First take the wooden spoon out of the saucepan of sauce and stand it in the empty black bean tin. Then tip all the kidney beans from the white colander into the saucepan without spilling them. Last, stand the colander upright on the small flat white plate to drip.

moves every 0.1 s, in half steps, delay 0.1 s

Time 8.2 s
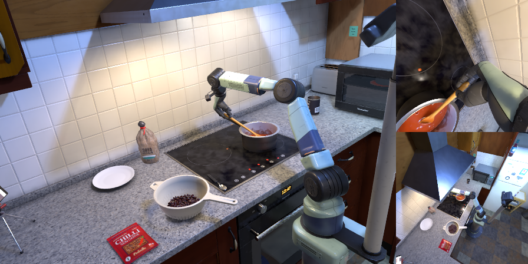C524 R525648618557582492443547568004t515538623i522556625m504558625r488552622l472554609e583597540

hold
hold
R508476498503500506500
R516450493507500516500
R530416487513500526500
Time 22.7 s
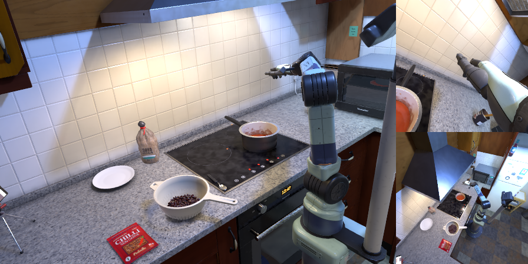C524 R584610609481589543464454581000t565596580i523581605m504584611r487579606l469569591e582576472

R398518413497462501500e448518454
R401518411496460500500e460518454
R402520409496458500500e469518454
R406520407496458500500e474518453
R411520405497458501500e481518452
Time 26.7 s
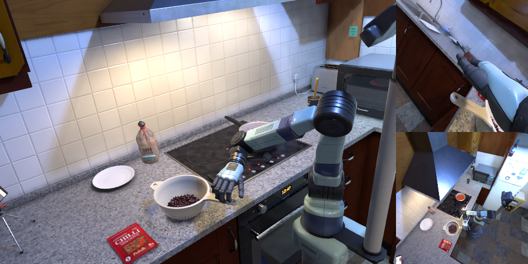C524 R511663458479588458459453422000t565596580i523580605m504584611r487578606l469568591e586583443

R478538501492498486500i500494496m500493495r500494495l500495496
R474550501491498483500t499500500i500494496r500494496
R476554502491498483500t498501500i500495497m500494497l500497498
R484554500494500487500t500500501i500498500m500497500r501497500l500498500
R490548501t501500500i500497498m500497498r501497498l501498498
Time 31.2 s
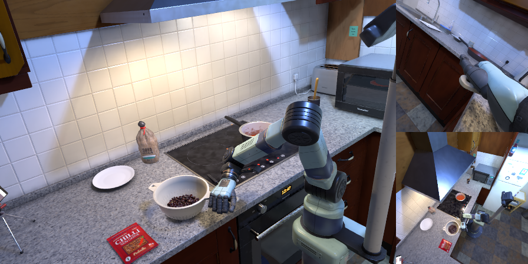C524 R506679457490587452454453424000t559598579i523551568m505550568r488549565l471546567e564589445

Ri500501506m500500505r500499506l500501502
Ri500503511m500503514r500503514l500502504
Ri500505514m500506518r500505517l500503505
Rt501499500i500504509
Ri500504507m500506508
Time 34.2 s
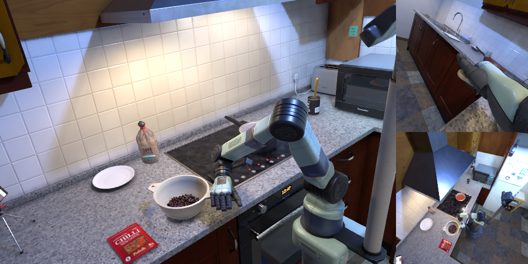C524 R509679462505588453477455414000t564596579i522550572m505551572r488547568l471547565e557589453

Rm500500497l500500499
Ri500500497m500500497r500500497l500500499
Rt501499500m500500497l500500499
Ri500500497m500500497r500500498l500500499
Rm500500497r500500498l500500499
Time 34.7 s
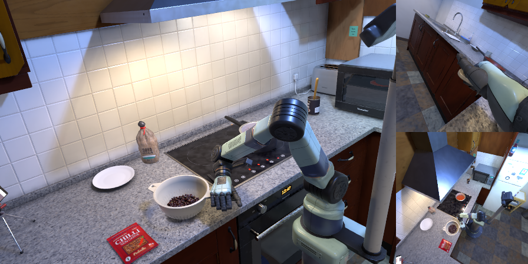C524 R509679462506588453477455414000t564596579i522549570m505550569r488547565l471547563e557589453

Ri500500497m500500497r500500498l500500499
Rm500500497r500500498l500500499
Rm500500497r500500498l500500499
Ri500500497m500500497r500500498l500500499
R499488502m500500497r500500498l500500499
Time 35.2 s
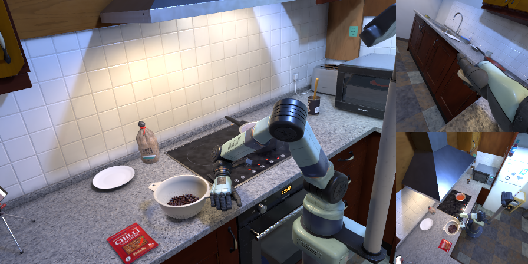C524 R509679462506588453477455414000t564596579i522549569m505549566r488546562l471547562e557590453

R501472503m500500497r500500498l500500499
R500454504t501499501i501500497m500500497r500500498l500500499
R500446504r500500498l500500499e551470520
R499442506r500501497l500500499e559464534
R500444507503500506500i500500497m500501497l500500499e561464538
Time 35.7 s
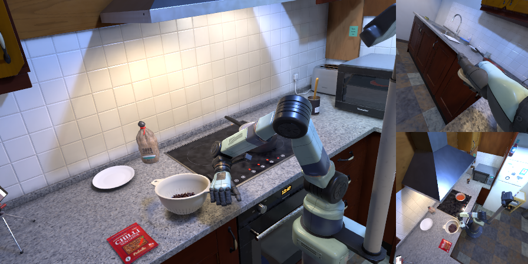C524 R509671463507587452477455414000t564597578i523548568m505548565r488545561l471547560e564585456

R501454505l500500499e550472529
Ri500500497l500500499e532484516
R499488502504500505500m500500497r499501497l500500499
Ri500500497l500500499
Rl500500499
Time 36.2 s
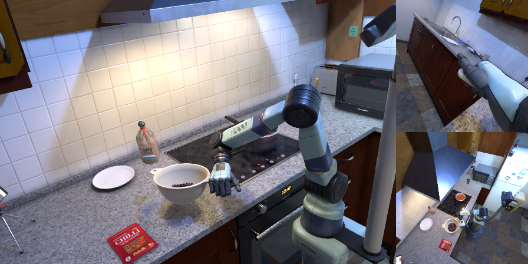C524 R510665463506588453477455414000t564597578i523548567m505548564r488545560l471547559e569582460

R500498500503500506500i500500497m500501497r500501498l500500499
Rl500500499
hold
Ri500500497m500501497r500501498l500500499
hold
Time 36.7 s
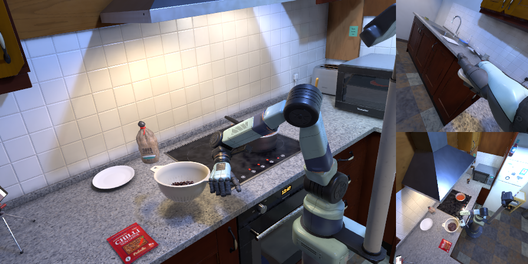C524 R510665463505588453478455413000t564597578i522547567m505547564r488544559l471547557e570582460

Rl500500499
Rr500501498
R501496503502504504500l500500499
R501490505502510504500m500501497
R503480511501518503500i500500497
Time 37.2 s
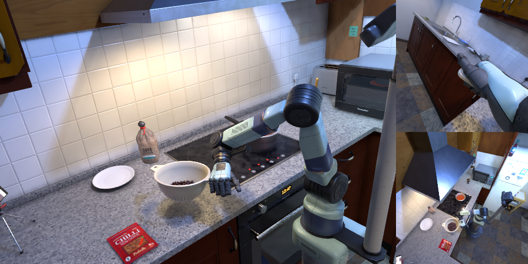C524 R510665463505588453477455414000t564597578i522547567m505547564r488544559l471547556e571581460

R505472515501526503500r500501498l500500499
R506466522500534500500
R506460526500540500500
R503458532500542500500r500501498l500500499
R500458532499542502500
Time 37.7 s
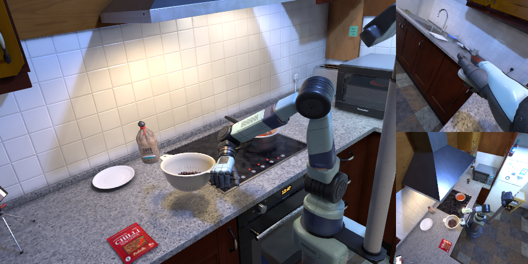C524 R510659467496587451457454422000t564597578i522547566m505547563r488544558l471546555e588576469

R498460536497542501500m500501497e651490651
R495458541496542500500r500501498l500500499e648508659
R493456544496544500500e635522631
R494450550495544501500e622530600
R494452550495544501500r500501498e605530563
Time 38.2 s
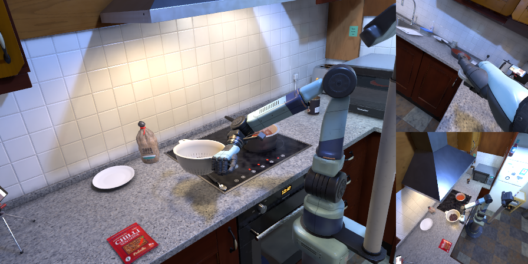C524 R509650475483585450434452442000t563597578i522547566m505547563r488544558l471546554e617577497

R496452555493544500500l500500499e589528533
R497452558493544500500e577524514
R495452564491544499500i500500497m500501497e568522502
R496450567488544500500e559520494
R497450570488542500500r500501498e551516488
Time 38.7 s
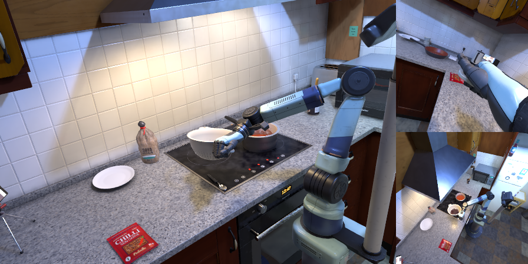C524 R507639487467580450419449471000t564597578i522547566m505547563r488543558l471546554e633582501

R499450573487542502500e545514482
R502452577486542501500e538512478
R506452582484542500500e531510474
R507452585484540500500e526506471
R509452588483538502500e520504470
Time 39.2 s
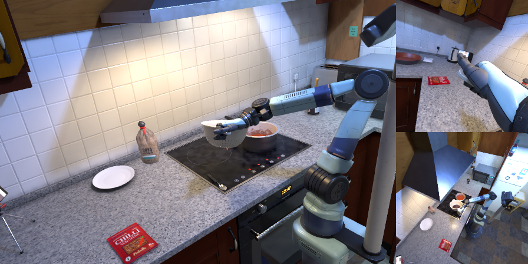C524 R507628506450572452415448508000t564597578i522547566m505547563r488543557l471546554e641585496

R512452592483538502500r500501498e512502468
R516454597483540502500e507500467
R518456598481538501500e501496466
R519458596484536500500m500501497l500500499e493494468
R518464589486532501500e488492472
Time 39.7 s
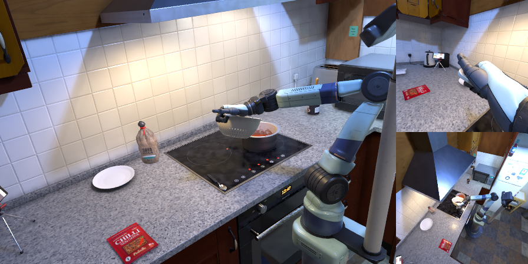C524 R509618524437564456422450537000t564597578i522547566m505547563r488543557l471546554e643585490

R516470576489528498500e486492476
R512478560491520499500r500501498e485492482
R508484542495514497500e486492488
R505492524499508497500e491496492
Re494498494
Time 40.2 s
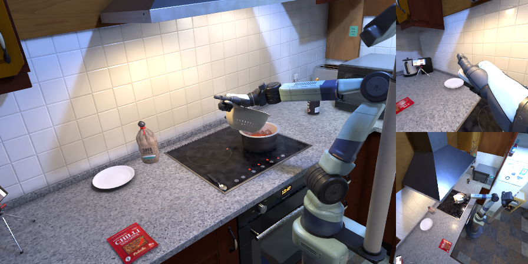C524 R512613539430560461430454555000t564597578i522547566m505547562r488543557l471545553e641583487

R501498503e496498495
R500498500503500495500e496498495
R502498501504500493500e495498497
hold
hold
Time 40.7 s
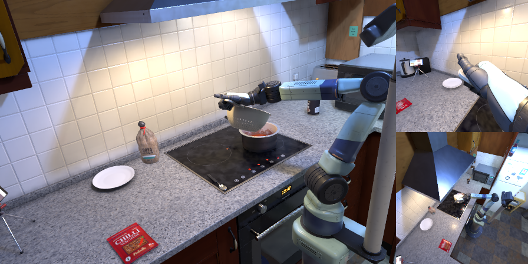C524 R512613539430561461430455555000t564597578i522547566m505547562r488543557l471545553e641583487

R500500500
hold
R500500500503500495500
R501496503499500497500
R505488507495500501500
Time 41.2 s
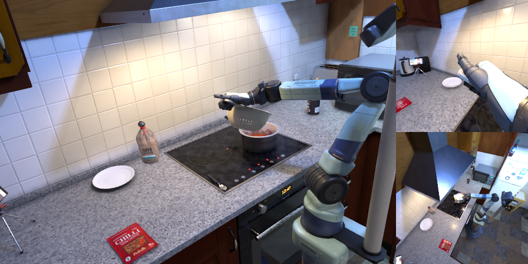C524 R512613539431561462430455555000t564597578i522547566m505547562r488543557l471545553e641583486

R512482516487498506500
R517474526480498511500
R523468536473498515500e500502523
R527464541471498518500e501504526
R531462546470498520500e501504526
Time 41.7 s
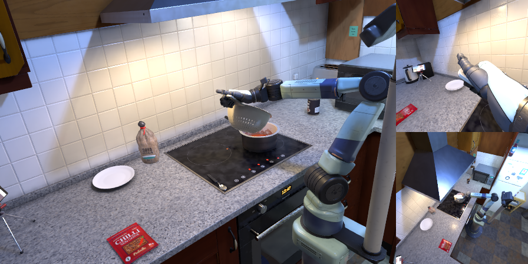C524 R515608544427549452433458561000t564597578i522547566m505547562r488543557l471545553e642584491

R534460549471498518500e504506525
R535460552473500519500e506506526
R536462550475500516500e508508526
R534468549478500515500m500501497r500501498e510510527
R533472547479500513500e511510525
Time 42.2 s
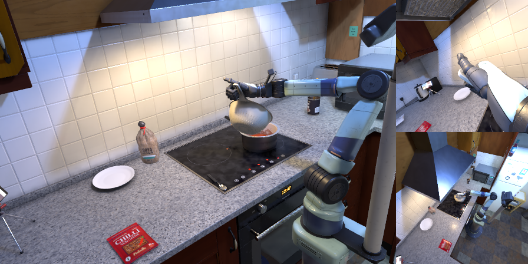C524 R522599554422525444438463569000t564597578i522547566m505547562r488543557l471545553e644586497

R530474545480500514500e511510525
R531476543481502512500e511512525
R531478546481500512500e511512525
R532480544481500512500l500500499e511514525
R531482546481500512500e513514526
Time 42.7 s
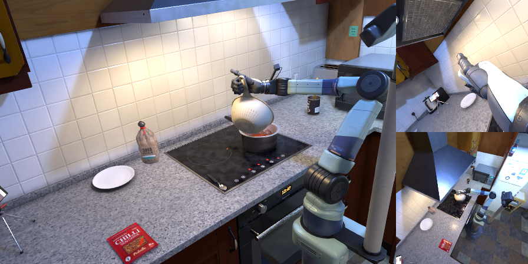C524 R528593564420507441442468575000t564597578i522547566m505546562r488543557l471545553e647589503

R529484542484500512500e514514524
R529486542484500512500r500501498e512516523
R529488542485502510500e512516523
R529490542482502511500e512516523
R531490543482500511500e514518524
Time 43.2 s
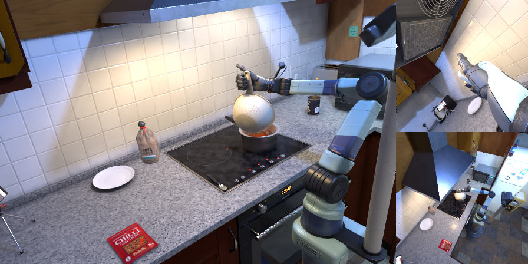C524 R536589574419490442445474580000t564597578i522547566m505546562r488543557l471545553e650593509

R531492543482500511500e511518525
R532494544482500511500e513518526
R531496543484500512500e512518523
R531496546484500512500
R531496546482500511500
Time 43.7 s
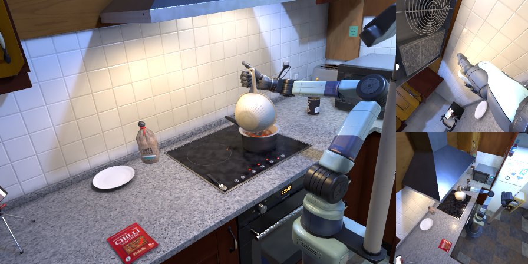C524 R542587584421475444447480583000t564596578i522547566m505546562r488543557l471545553e653597514

R532496548481500512500
R536494550481502512500
R535496552480502514500
R537496551479500513500
R538500554479500513500
